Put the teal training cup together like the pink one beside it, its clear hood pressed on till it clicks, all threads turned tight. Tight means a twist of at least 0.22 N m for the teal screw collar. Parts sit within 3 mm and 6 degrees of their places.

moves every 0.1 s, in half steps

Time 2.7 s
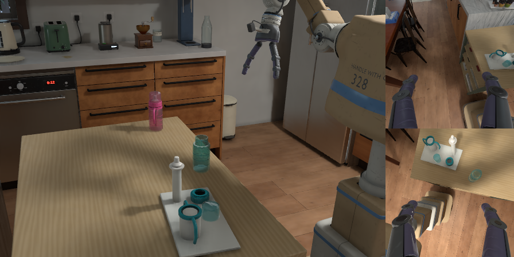C522 R549570547481594474449513585126t500426646i500574647e587497617 L587566377429569484477499597126t500575646i500426647e688521373

R502498501 L502498501
B501497499
B502490496
R500498504 L500496504 B504479491
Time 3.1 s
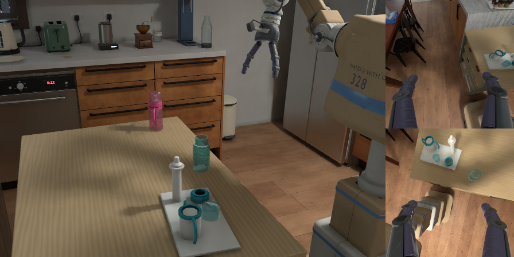C522 R549570549480595474449513585126t500426646i500574647e586497618 L585566379429569485478499597126t500575646i500426647e686521374

B505468487
B507457482
B509449479
B510443476
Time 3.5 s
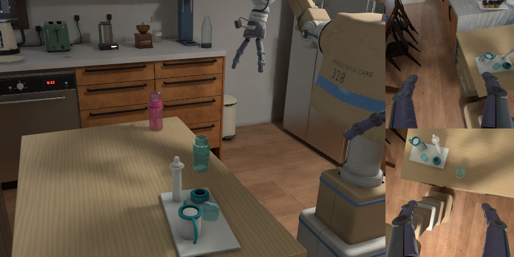C522 R541570570479594475454513588126t500426646i500574647e583497635 L569566399429569488483499599126t500575646i500426647e672520387

B511436474
B511433472
B512429471
B512428470
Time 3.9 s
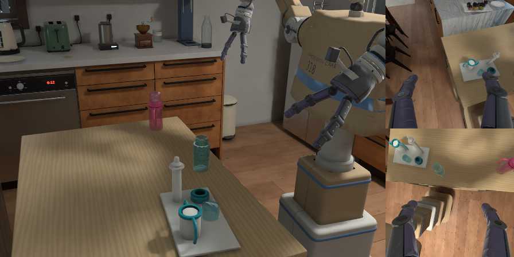C522 R532570602477595477461513591126t500426646i500574647e579497663 L546566429428569494491499600126t500575646i500426647e648521408

B512431471
B511434472
B511438474
B509444477
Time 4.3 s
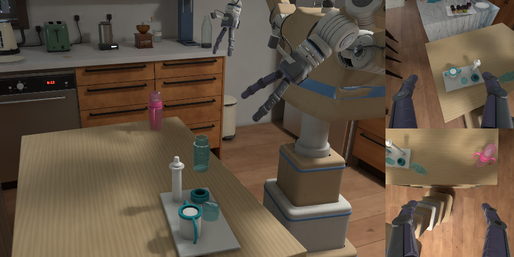C522 R526570634476594478468513594126t500426646i500574647e578497691 L527565460428569499498499600126t500575646i500426647e626521431

B508452480
B507462484
B505472489
B503483494
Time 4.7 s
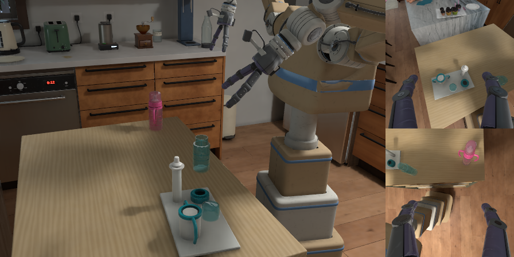C522 R524570650475594479472514595126t500426646i500574647e578497707 L517565477428569502502500600126t500575646i500426647e614521446

hold
hold
hold
hold
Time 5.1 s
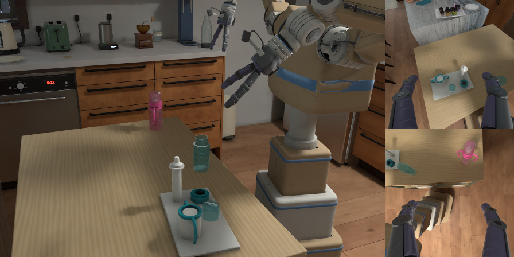C522 R524570651475595480472513595126t500426646i500574647e578497709 L517566478428569503503499600126t500575646i500426647e613521448

hold
hold
hold
hold
hold
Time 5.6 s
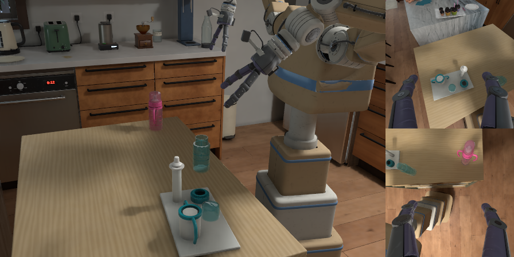C522 R524570652475595479472513595126t500426646i500574647e578497709 L517566478428569502503499600126t500575646i500426647e613521448

Re508490490
Re517480485
R499502497494502500500t500508500i500492500e515486489 L499500502506498502500t500492500i500508500
R493514486478510496500t500512500i500488500 L487508506522494504500t500488500i500512500
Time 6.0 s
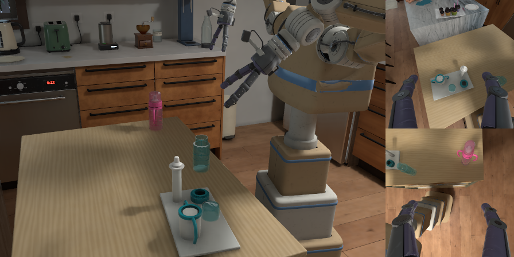C522 R523570651475594479473514595126t500427646i500572647e580494707 L517566478427569503502498600126t500573646i500428647e613522448

R486526475461520491500t500511500i500489500 L475520509540490507500t500489500i500511500
R480534470448528484500t500509499i500490499 L463532511553486508500t500491500i500511500
R478536468443532481500t500506500i500489500 L460542514559486509500t500493500i500511500
R480538464442534479500t500505500i500490500 L460550519561484505500t500495500i500511500
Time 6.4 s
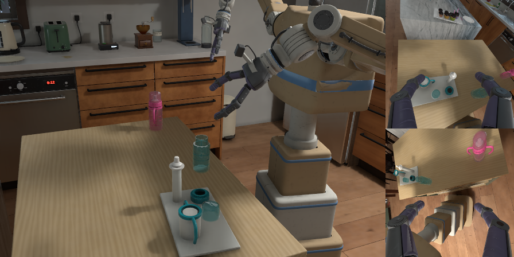C522 R520575646477587457489542590102t500440646i500559647e575510718 L511571480424563516496470595102t500560646i500441647e608546444

R483538463442536477500t500506500i500495500 L466552515554482500500t500495500i500510500
R483542461442538473500t500507500i500496500e482646540 L476552501533482492500t500494500i500504500
R485544457441538470500t500502501i500491500e490660526 L483552489512482486500t500493500i500503500
R485548455443540464500t500496500i500499500e496660511 L484556474495482481500t500498500i500509500
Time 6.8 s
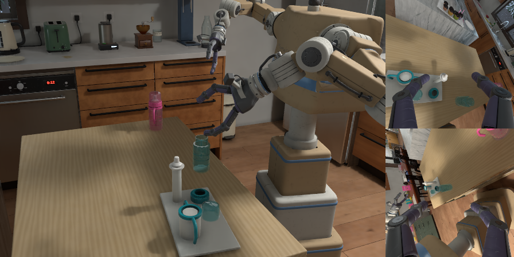C522 R515585636476564427525577559085t500448646i500549647e572539727 L503583481423559526482442579084t500552646i500451647e603560445

R488548450445538461500t500501500e503644497 L485560466487482478500t500504500i500501500
R493554448446540457500t500502499i500503500e515636484 L485562462486482477500t500498500e442512509
R499556437445540454500t500504500 L485564462484482474500t500493500i500508500e440506510
R508556432449538450500t500502500 L487560462484482474500t500479499i500528496e439500512
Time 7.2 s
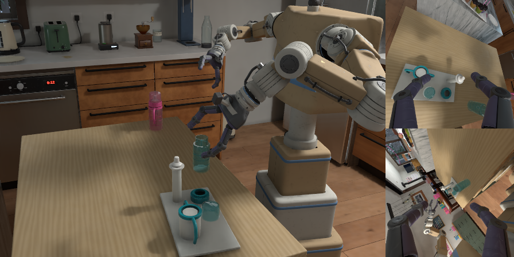C522 R512596624469540414560579515085t500448646i500550647e574568724 L499597473432573510463454581078t500549647i500454647e593562447

R517560425451536446500 L487562462483480474500t500499500i500498500e436502515
R524560417452534442500 L486564464482480475500e434502519
R531558411455532441500 L487566469482480475500t500509500i500483501e433500523
R531554407466528445500 L489568474482480475500e434498525
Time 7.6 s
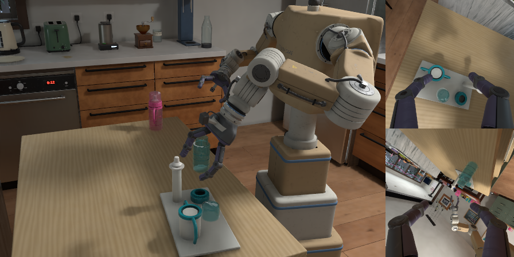C522 R516608607461524411585547475084t500449646i500550647e582594710 L496611466446584493446471579075t500547647i500455647e581562450

R528552403480526453500 L491570479482480475500e429498532
R520550400494524461500 L493572484482480475500e429500536
R512550399503524467500 L495572491482480475500e431500539
R503552402507524471500 L497558497484484481500e439498538
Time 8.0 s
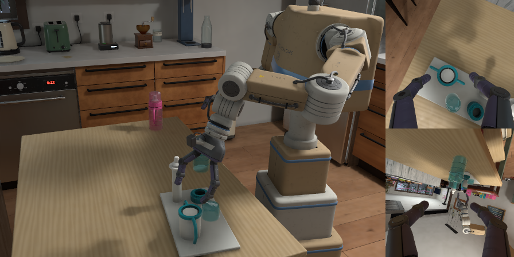C522 R519619587453529417588518456084t500449646i500550647e588611688 L495626461463590476432492573078t500548646i500453647e567562457

R495560405509526471500 L500542500488488487500e455502532
R485564414509526473500 L504520501494492493500e475500518
R479564429506524474500
R479552451506520481500 L503498503
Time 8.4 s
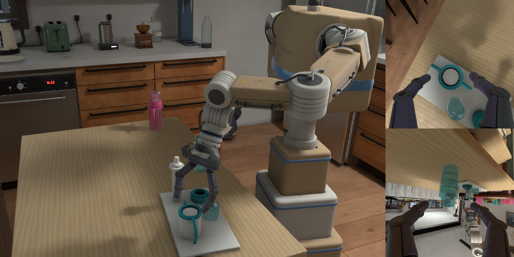C522 R517631570447541426583505444084t500449646i500550647e593618661 L495632461471590469427500568078t500548646i500453647e562561461

R483536472503516488500
R490518492502508494500
hold
hold
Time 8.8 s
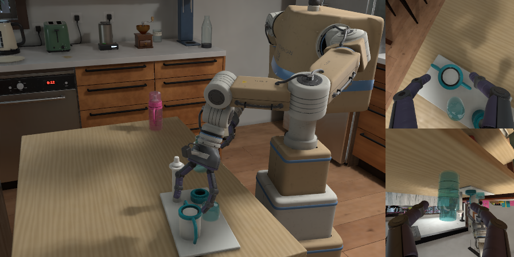C522 R514638565445547431578500437084t500449646i500550647e594618654 L494632461471590469427500568078t500548646i500453647e562561461

hold
hold
hold
R501496503 L503494503
R500494504
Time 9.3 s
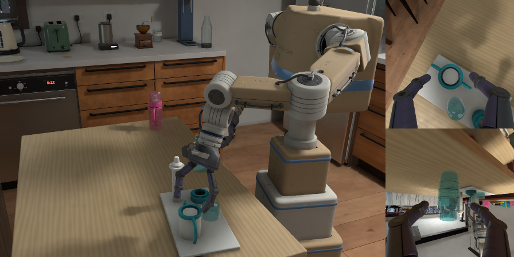C522 R514638565444547432578500437084t500449646i500550647e594618654 L495632461471590469427500568078t500548646i500453647e562561461

L503494503
hold
hold
R491508490
R481518477t500504500i500496500 L501498503t500495500i500505500
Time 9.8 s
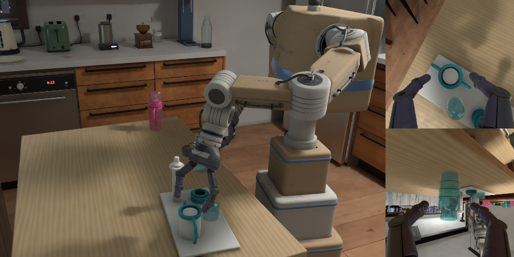C522 R513638565444547432578500437084t500449646i500550647e593618653 L495632461471590469427500568078t500548646i500453647e562561461

R474522468 L501512503
R473522465t500504500i500496500 L501528503e497502503
R476520469i500495500 L501532503t500502500i500500499
R480516475t500502500 L501528503t500496499i500509499
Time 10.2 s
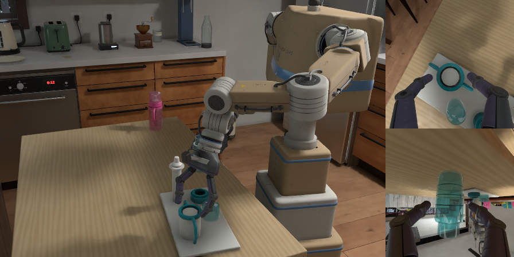C522 R507643557444547431578500437075t500453646i500545647e587618647 L494637461471590469427500568070t500544646i500457647e561562461

R490508487t500502500 L503516503t500498500i500501500
R497502497t500501500i500496500 Lt500493499i500510499
Rt500508499i500486498 Lt500501500i500497500
Rt500504500i500495500 L501496503t500495500i500505500
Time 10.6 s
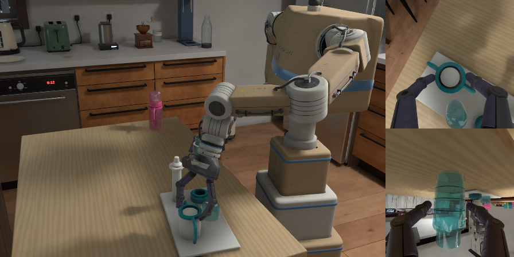C522 R506645556444547431578500437066t500456646i500539647e585618645 L495640461471590469427500568060t500540646i500463646e562563461

Rt500505500i500495500 Li500505500
Rt500504500i500495500 Lt500488499i500518498
Rt500512499i500482497 Lt500482496i500527493
Rt500519496i500472492 Lt500480495i500530491
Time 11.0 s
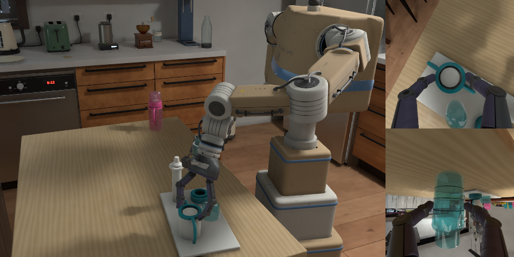C522 R506645556444547432578500437058t500460646i500535647e585618645 L494640461471590469427500568056t500538646i500465646e562563461

Rt500521495i500470491 Lt500478495i500531491
Rt500523495i500470491
hold
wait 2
Re483500510
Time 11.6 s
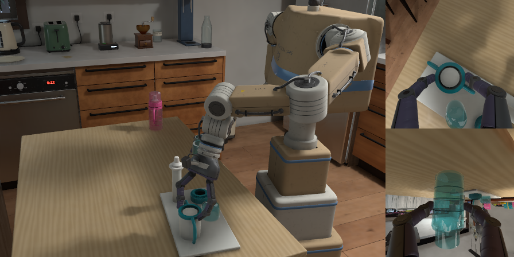C522 R506645556444547432578500437055t500462646i500533646e585618645 L494640461471590469427500568055t500537646i500465646e562563461

Re470500520
R498492495 L501484503500502500500
R491482484e471496491 L503466503500504500500
R484482465 L503438503501510498500e497456490
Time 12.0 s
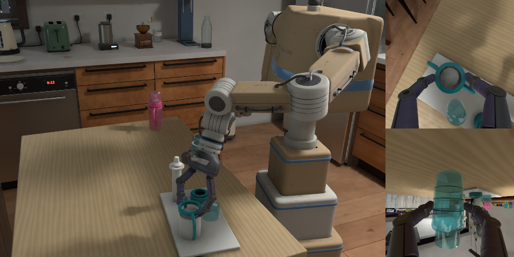C522 R504643553444547432578500437055t500462646i500533646e580618647 L495636461470590470428500570055t500537646i500465646e562562461

R474492453 L503416510501518496500e500430485
R476502458 L503398520501526496500e501416486
R487512478 L506396535501530496500e500418494
R498512495 L506402554501532496500e499422502
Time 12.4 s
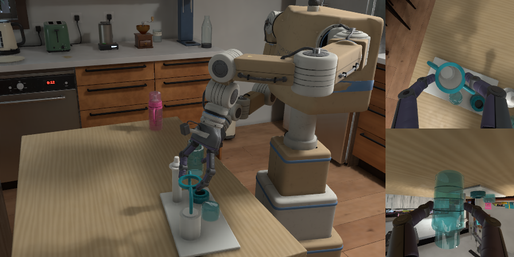C522 R500645546444547432578500437055t500462646i500533646e575616640 L495617466467591476442500582055t500537646i500465646e563547458

L507410569501534496500e494424509
R501500503 L507428585501534496500e489428517
L507442595501532496500e483430526
L508458604503530497500e478436534
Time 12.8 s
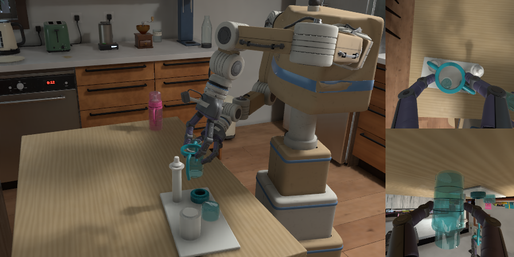C522 R500645546444547431578500437055t500462646i500533646e575616640 L496603483464592485463500593055t500537646i500466646e561532460

L506470608503528499500e476438540
L508482609501526498500e470444548
L508490609500522500500e465464551
L509496611502520501500e461480554
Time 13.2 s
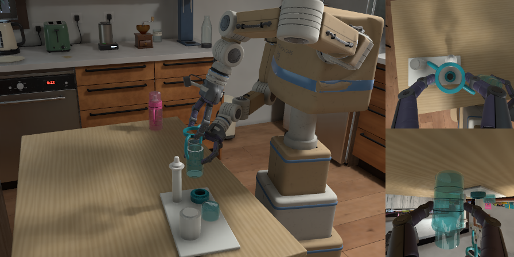C522 R500645546444547431578500437055t500462646i500533646e575615640 L497601505462592492479500598055t500537646i500466646e555521470

L509500611502518501500
L508502609502520501500
L508504609502522501500
L508512609501524503500
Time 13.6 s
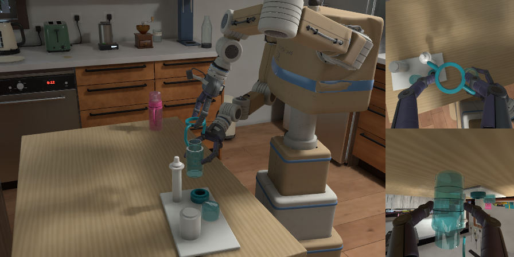C522 R500645546444547431578500437055t500462646i500533646e575616640 L499602528461592498493499600055t500537646i500466646e547519482

L509520607500528504500
L508532587500532504500
L506544565500534504500
L503558536500526504500
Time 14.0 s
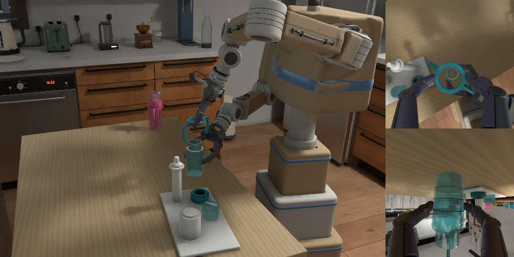C522 R500645546444547431578500437055t500462646i500533646e575616640 L500610544459591506515500599055t500537646i500466646e540524492

L503570514
L503568503
L502554501
L502532501
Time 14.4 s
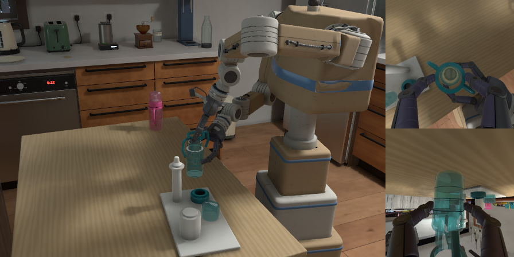C522 R500645546444547431578500437055t500462646i500533646e575616640 L500623545458591508518500598055t500537646i500466646e538534493

hold
hold
hold
L498504499
L496510500
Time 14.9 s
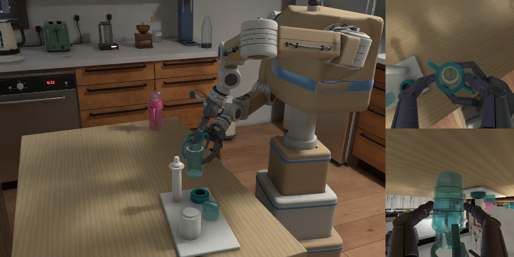C522 R500645546444547431578500437055t500462646i500533646e575616640 L500624545458590508518500598055t500537646i500466646e537536493

L496516500
L499516502
L502510501
L504502501
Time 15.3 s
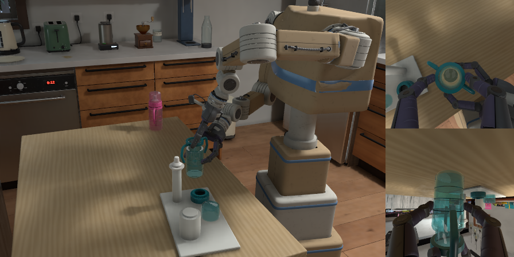C522 R500645546444547431578500437055t500462646i500533646e575616640 L499628545458590508518500598055t500537646i500466646e537538493

hold
hold
L502506501
L502516501
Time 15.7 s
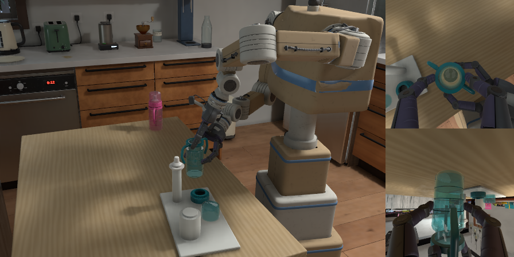C522 R500645546444547431578500437055t500462646i500533646e575616640 L499628545458590508518500598055t500537646i500466646e537539493

L502520501
L502518501
L502510501
hold
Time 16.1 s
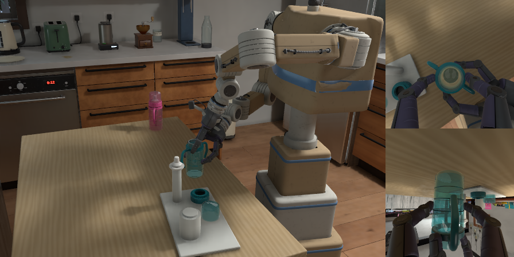C522 R500645546444547431578500437055t500462646i500533646e575616640 L499633544458590508518500598055t500537646i500466646e537542493

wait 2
Lt500489498i500516497
Lt500499500i500501500
Lt500502500i500498500
Lt500504500i500496500
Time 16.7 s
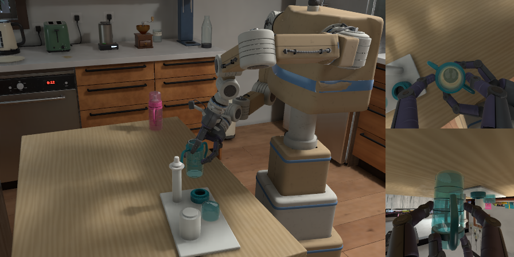C522 R500645546444547431578500437055t500462646i500533646e575616640 L499633544458590508518500598058t500539646i500464646e537542493

L503498503t500506500i500493500
Lt500506500
Lt500502500i500496500
L502498501
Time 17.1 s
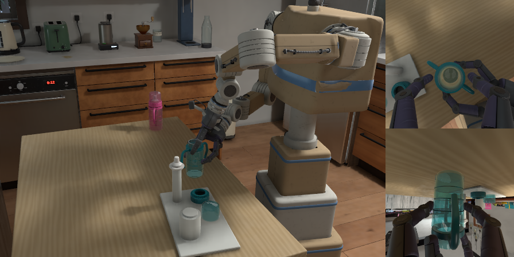C522 R500645546444547431578500437055t500462646i500533646e575616640 L499633545458590508518500598070t500544646i500458646e537542493

hold
Lt500499500
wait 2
L502478501t500488500i500512500
L500456500500498500500
L499430493500494500500t500488500i500512500
